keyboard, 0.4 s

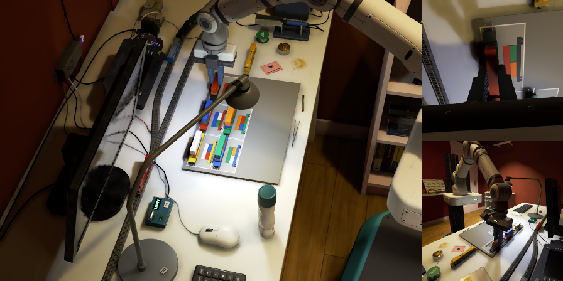R -38 1374 1455, 0 100 0, 97 0 -24, 14. Base. Camera 1421, -3 75 66, 100 4 0

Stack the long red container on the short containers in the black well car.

> z10
